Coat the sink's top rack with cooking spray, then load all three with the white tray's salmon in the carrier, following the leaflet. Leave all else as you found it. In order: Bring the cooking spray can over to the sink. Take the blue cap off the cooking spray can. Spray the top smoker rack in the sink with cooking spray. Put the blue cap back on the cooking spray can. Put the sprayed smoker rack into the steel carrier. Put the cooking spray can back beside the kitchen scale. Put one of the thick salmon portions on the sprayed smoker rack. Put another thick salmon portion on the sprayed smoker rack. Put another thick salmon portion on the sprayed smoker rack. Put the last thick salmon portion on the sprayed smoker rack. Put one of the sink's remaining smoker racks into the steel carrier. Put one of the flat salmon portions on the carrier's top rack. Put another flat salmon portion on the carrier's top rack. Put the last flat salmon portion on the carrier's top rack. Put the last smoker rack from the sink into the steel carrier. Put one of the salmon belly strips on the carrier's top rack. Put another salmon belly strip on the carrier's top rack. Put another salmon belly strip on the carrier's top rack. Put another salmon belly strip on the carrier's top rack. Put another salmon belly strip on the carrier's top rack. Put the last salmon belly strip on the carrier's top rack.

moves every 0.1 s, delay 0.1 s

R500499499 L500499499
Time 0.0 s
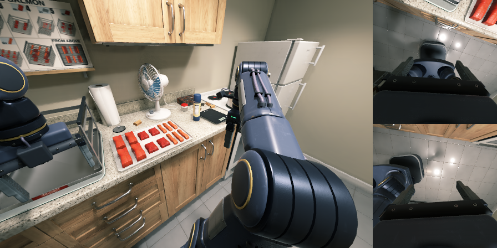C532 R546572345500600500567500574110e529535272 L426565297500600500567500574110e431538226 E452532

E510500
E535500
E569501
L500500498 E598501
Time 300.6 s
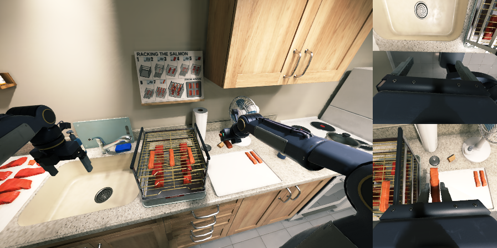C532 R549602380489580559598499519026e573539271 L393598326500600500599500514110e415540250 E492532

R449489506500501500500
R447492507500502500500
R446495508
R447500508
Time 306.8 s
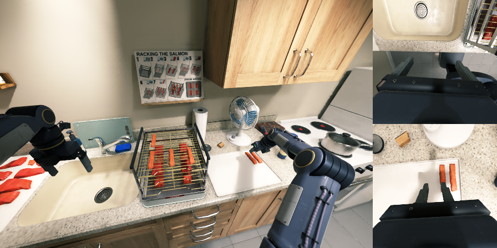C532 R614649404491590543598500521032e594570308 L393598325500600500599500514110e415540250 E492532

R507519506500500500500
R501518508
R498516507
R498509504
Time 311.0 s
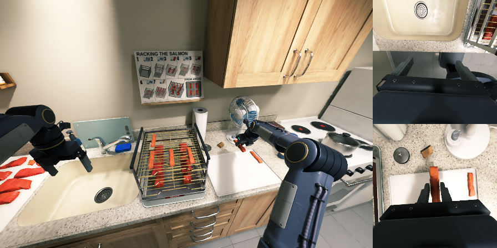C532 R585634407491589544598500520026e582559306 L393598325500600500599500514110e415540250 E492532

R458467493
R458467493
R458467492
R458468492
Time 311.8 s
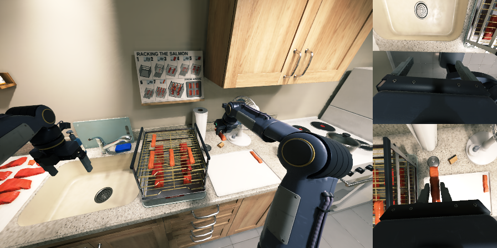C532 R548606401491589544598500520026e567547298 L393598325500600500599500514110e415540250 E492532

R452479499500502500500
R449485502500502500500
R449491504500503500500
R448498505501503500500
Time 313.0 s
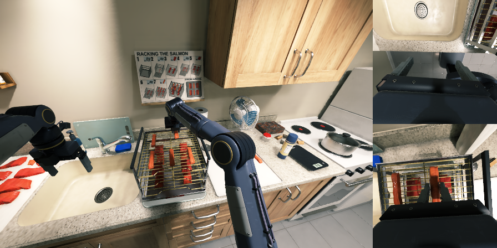C532 R482608403494589545599499515026e530557313 L393598325500600500599500514110e415540250 E492532

R491525499
R499519498
R501511499
R501505499
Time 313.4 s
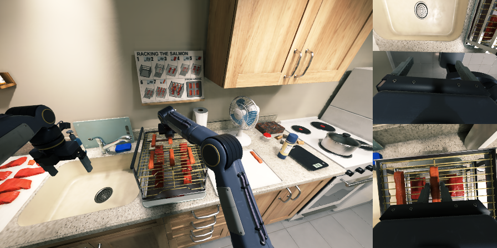C532 R475618403494589545599499515026e525560314 L394598325500600500599500514110e415540249 E492532

hold
hold
R502500499500500500515
hold
hold
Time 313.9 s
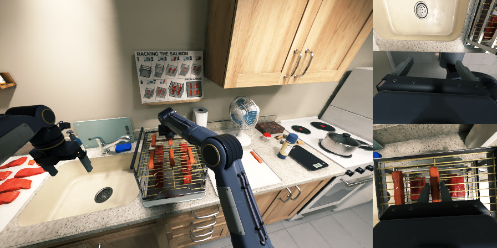C532 R475619404494589545599499515026e525560314 L393598325500600500599500514110e415540250 E492532

R501500499
R501497498
R502483496
R506470495
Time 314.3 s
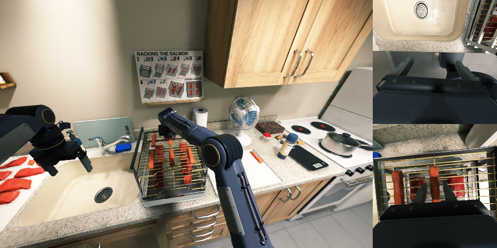C532 R475618403494589545599499515041e525560314 L393598325500600500599500514110e415540250 E492532

R521466494
R539470494501499501500
R552474495502499501500
R558477495502499501500
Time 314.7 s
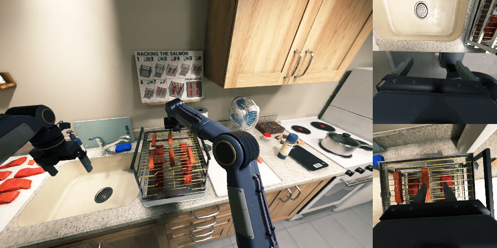C532 R486605401493588546599500516041e533554310 L394598325500600500599500514110e415540250 E492532

R560481495502499500500
R562484495503498500491
R562491496503498500500
R563498497503499501500
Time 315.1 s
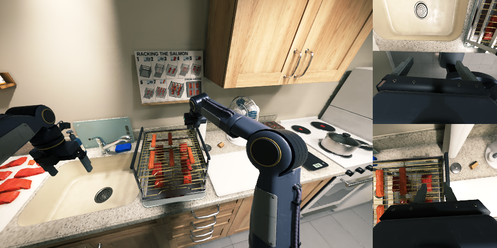C532 R512597400491586550598500518041e550546301 L393598325500600500599500514110e415540250 E492532

R562507498503499501500
R562513498503498500500
R559519499
R558523499501499500500
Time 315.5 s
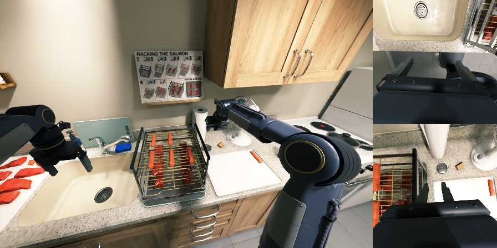C532 R539601400489584553598500520032e565544293 L393598325500600500599500514110e415540250 E492532

R555527500502499501500
R554530500
R555531500501500500500
R554530500
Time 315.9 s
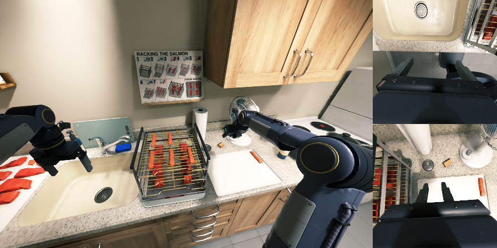C532 R564614400488583554598500521032e574546292 L393598325500600500599500514110e415540250 E492532

R554531500501500500500
R555532500502499500500e527517508
R554531500
R555531500501500500500
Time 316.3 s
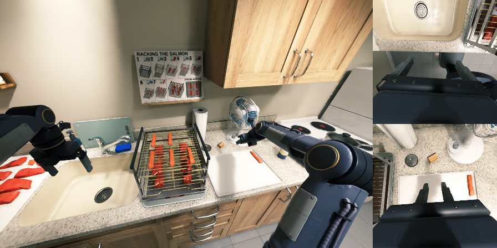C532 R588628401487582556597500523032e583551294 L393598325500600500599500514110e415540250 E492532

R554531500502499500500
R553530500
R553530500
R553531501501500500500
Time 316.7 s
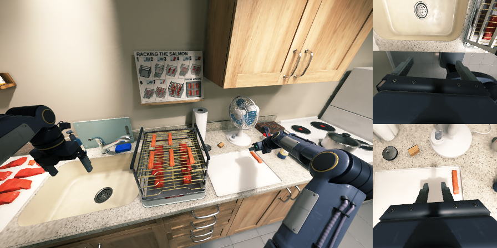C532 R611642401486581557597500524032e595562298 L393598325500600500599500514110e415540250 E492532

R546528501502500500500
R536525502
R521521506501500500500
R506518509
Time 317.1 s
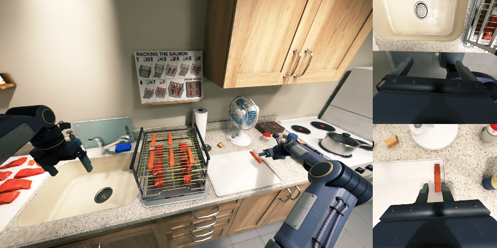C532 R630654403486580558597500524032e605577302 L393598325500600500599500514110e415540250 E492532

R499516511
R497514511
R498508506
hold
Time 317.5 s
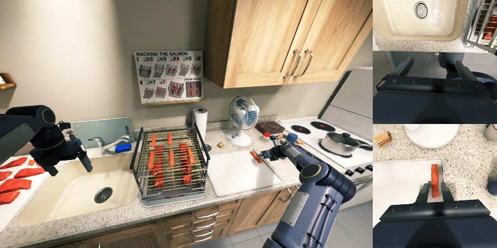C532 R630662407486580558597500524032e606585307 L393598325500600500599500514110e415540250 E492532

hold
hold
hold
R497506506498501500500
R496513512497503500500
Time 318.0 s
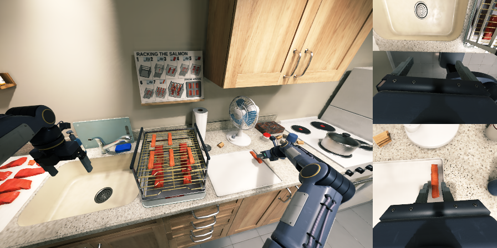C532 R630662407486580558597500524032e606585308 L393598325500600500599500514110e415540250 E492532

R495515513
R497513510499501499500
R498512507
R498509505
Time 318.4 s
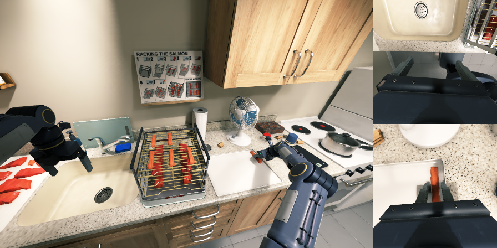C532 R629668413488582556598500521032e604592314 L393598325500600500599500514110e415540250 E492532

R499504502
hold
hold
R499499499500500500497
hold
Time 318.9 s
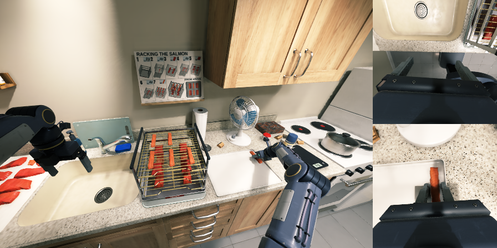C532 R628671415488582556598500521032e603595316 L393598325500600500599500514110e415540250 E492532

hold
hold
hold
R500498499501500500497
hold
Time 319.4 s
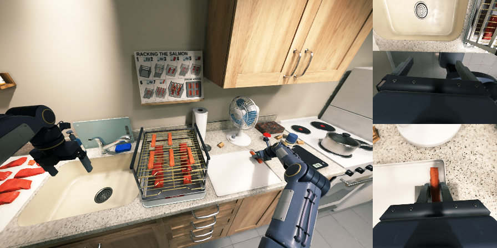C532 R628671415488582556598500521027e603595316 L393598325500600500599500514110e415540250 E492532

R499499499500500500497
R499499499
hold
R500498499500500500497
hold
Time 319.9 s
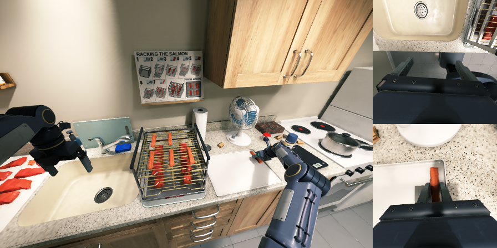C532 R628671415488582556598500521026e603595316 L393598325500600500599500514110e415540250 E492532

hold
hold
R499491499
R499481499
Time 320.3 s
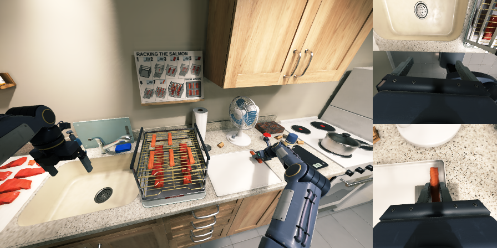C532 R628671415488582556598500521026e603595316 L393598325500600500599500514110e415540250 E492532

R495470498
R488463496
R474462493
R462464491
